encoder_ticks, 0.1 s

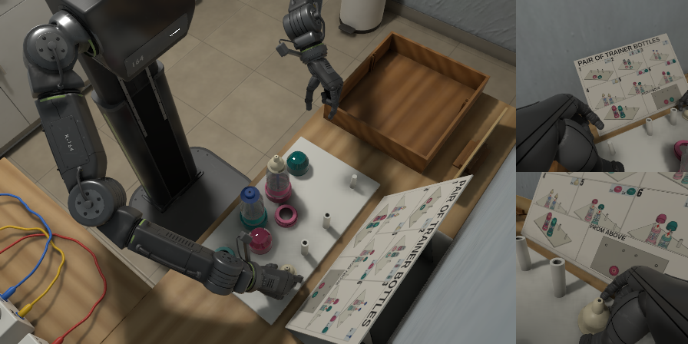R joints 48 30 -60 54 95 -37 -8, 626 -153 24, -13 50 -86, 97 25 0, 33, tips 13 8 104, 12 70 105, 5 37 63, -8 34 56, -18 33 50. L joints 38 62 -50 131 36 -56 78, 485 151 219, 16 -46 -87, -99 -6 -14, 31, tips 12 -9 105, 12 -68 105, 5 -36 62, -9 -34 55, -18 -33 50. Torso joints 800. Base. Camera 863 -430 1074, -38 36 -85, 76 65 -6
2594,2391,1366,2664,3125,1624,1959,33,13,8,104,12,70,105,5,37,63,-8,34,56,-18,33,50,2482,2752,1484,3535,2456,1413,2935,31,12,-9,105,12,-68,105,5,-36,62,-9,-34,55,-18,-33,50,800,0,0,2048

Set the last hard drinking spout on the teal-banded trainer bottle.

2593,2390,1366,2663,3124,1625,1958,32,13,10,104,13,69,105,5,37,63,-8,34,55,-18,33,50,2482,2752,1484,3535,2456,1413,2935,31,12,-9,105,12,-68,105,5,-37,62,-9,-34,55,-17,-33,49,800,0,0,2048
